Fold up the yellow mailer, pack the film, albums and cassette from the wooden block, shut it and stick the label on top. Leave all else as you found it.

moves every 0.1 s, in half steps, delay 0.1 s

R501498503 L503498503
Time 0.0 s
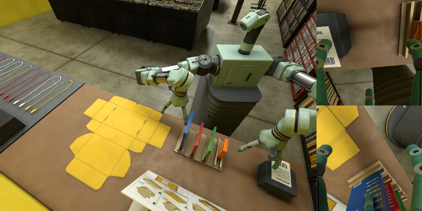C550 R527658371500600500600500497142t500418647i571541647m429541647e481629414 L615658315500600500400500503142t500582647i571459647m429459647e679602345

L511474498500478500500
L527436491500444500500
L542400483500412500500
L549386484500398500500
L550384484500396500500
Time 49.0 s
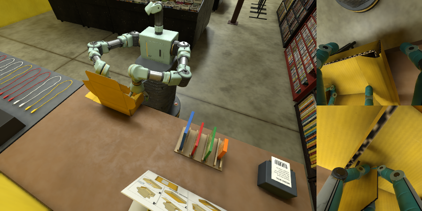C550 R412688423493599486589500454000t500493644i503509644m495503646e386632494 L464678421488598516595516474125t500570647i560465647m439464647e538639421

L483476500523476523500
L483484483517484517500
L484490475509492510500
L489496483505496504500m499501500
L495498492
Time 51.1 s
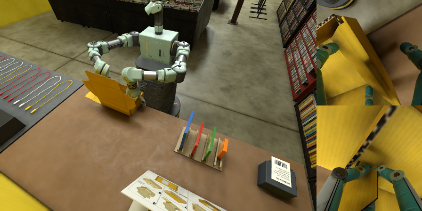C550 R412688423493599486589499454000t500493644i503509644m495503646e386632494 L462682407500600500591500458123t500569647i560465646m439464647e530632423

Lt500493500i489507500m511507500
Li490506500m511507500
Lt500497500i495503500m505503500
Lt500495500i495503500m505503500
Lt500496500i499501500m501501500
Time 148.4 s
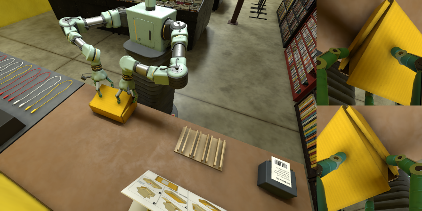C550 R409666422502597478504522597085t500444646i537522646m456527647e363591487 L450666404482597487431478431090t500553647i544474647m453473647e522601380

R506514524542498473500t500497500i504503500m497502500 L517514517547504487500t500502500i501500500m499498500
R508522520534498476500t500496500i505503500m496502500 L514522516540502489500t500503500i502499500m497498500
R508518513520500486500t500497500i505503500m495503500 L506518513524500494500t500504500i504498500m496497500
Rt500494500i513507500m493503500 Lt500509500i510494500m494497500
R502502505505500498500t500494500 Lt500509500
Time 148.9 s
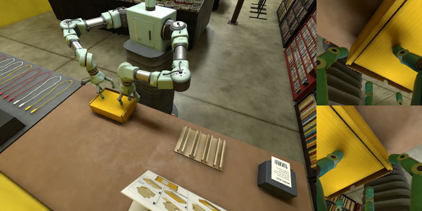C550 R410669426517598501504498600096t500438646i542525646m452529647e365593484 L453669407489598514429502430095t500557647i546474647m451471647e526606380

Lt500508500
Lt500506500
Rt500497500
Lt500504499
R500498500 L501496498t500503499
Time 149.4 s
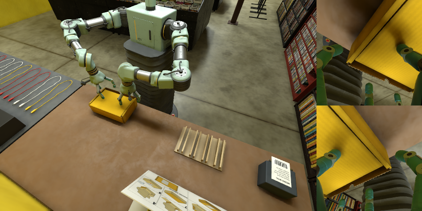C550 R410669426519598502504497600110t500434646i553531647m447531647e365593484 L453669408489598514429503430110t500564647i554469647m446469647e526606380

R492466504t500496500 L508464495
R481428506501500503500t500505501i496498500m503498500 L522428487500500500500t500495500i497502500m503502500
R459396496501510504500t500515501i489494500m509494500 L550414456491498507500t500485501i490506500m509506500
R441386487499522508500t500516500 L577426428480496514500i490506500m510506500
R430388477500530511500i490494500m510495500 L597444403472496518500t500490500i490506500m510506500
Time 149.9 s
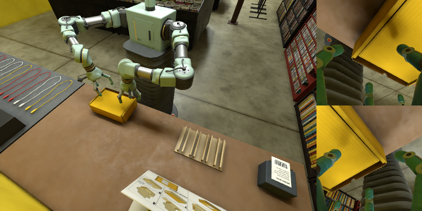C550 R407659426518598502505497600104t500438647i550529646m449529647e364587486 L456660405489598514429502430104t500561646i551470647m449470647e531601379

R425390471500532511500t500505499i490494500m510495499 L600450394469496521500t500495500i490506500m510506500
R424392470500532511500t500503500i490494500m510495500 L599452391469496521500t500497500i490506500m510506500
R422392469500534511500t500505500i490494500m510494500 L599452391469494521500t500495500i490506500m510506500
R421392471500532511500t500509500i490494500m510494500 L598452393469494521500t500492500i489506500m511506500
R421392471500532511500t500512500i490494500m510494500 L598452393469496521500t500488500i495502500m505503500
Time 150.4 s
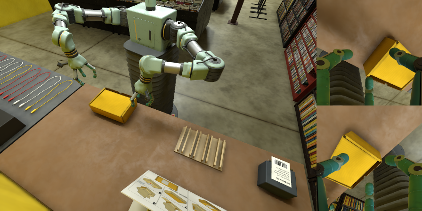C550 R390636420510599499529498596073t500450646i535521647m464521647e365572489 L477649381473596492433475430073t500550647i536479647m464479647e563594384

R422392474500532511500t500512500i490494500m511494500 L598450393469496521500t500488500i495502500m505503500
R422390474500534513500t500512500i490494500m511494500 L598452393469496521500t500495500i498501500
R421392471500532513500t500512500i494497500m509494500 L598452395469494521500t500493498i487508496m513507496
R425398473500530511500t500512500i496497500m505497500 L596452394469494521500t500496500i499501500m501501500
R449428482499520508500t500511500i497498500m503498500 L596452394469494521500t500492498i492505497m509505497
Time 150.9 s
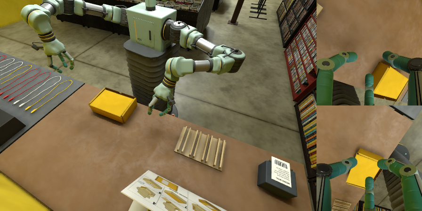C550 R373612413502600498552501585039t500468646i522513647m478513647e372558486 L498638356459586469442450436051t500537646i528484646m473484647e588593399

R475462493t500506498i489493496m511494496 L596452392469494521500t500499501i505497502m495497502
Rt500502500i498499500m501499500 L596452392467494520500i504498501m496498501
Rt500505498i493496497m507496497 L596450394467494520500t500502501
Rt500513495i487493492m514492492 L596450394467494522500
Rt500501500i500501500m499500500 L592454399469496521500m499499500
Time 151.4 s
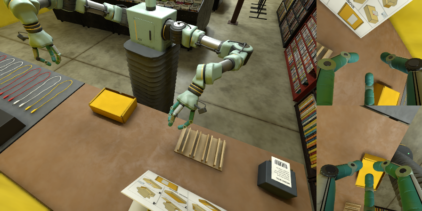C550 R366603410498600498559503580022t500478646i515509645m485509646e377553482 L519628331449569449454428449048t500533647i527484646m473485647e600592411

Rt500497502i506504503m493504503 L566468430477496515500
L534482465
hold
Ri503501501
hold
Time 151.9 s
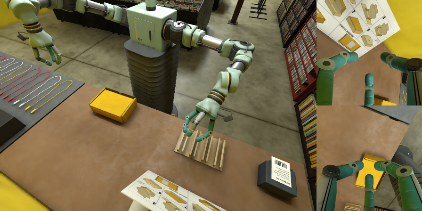C550 R366603410498600498559503580025t500479646i517510646m482510646e377554482 L532622317444556439462417459049t500533647i528484646m472484647e602591413

hold
hold
R501498504 L501496504
R500500506 L500496506
hold
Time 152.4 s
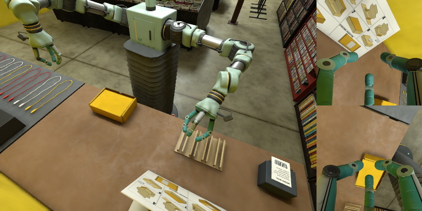C550 R366603410498600498559503580026t500479646i518510646m482510647e377554482 L532622317444556439462417459049t500533647i528484646m472484647e602591413

hold
hold
hold
hold
B498505502
B495513506
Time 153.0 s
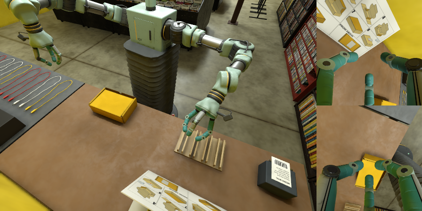C550 R366603411498600497559503580026t500479646i518510646m482510647e376554482 L532622317444556439462417459049t500533647i528484646m472484647e603591414

R503496503500502500500 B492524511
B488533515
B485543518
B482550521
R508496503 B480555524
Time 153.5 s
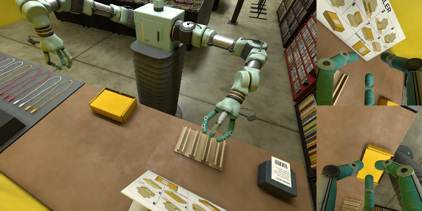C550 R386603401499600497556503583026t500479646i518510646m482510647e391553474 L556622315447556436464417457049t500533647i528484646m472484647e620591415

B477558527
B476561528
B477562528
B478561527
B478558526
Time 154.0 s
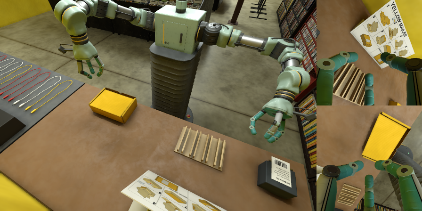C550 R429603384499600497548503588026t500479646i518510646m482510647e425553458 L606622315453556431469417454049t500533647i528484646m472484647e658591419

B480553523
B483547521
B486539517
B488531514
B492521509
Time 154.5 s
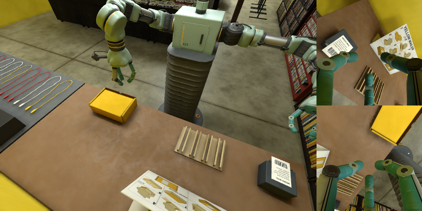C550 R464603373498600497542503591026t500479646i518510646m482510647e456554446 L646622317458556428472417452049t500533647i528484646m472484647e692591426

B496511505
hold
hold
hold
hold
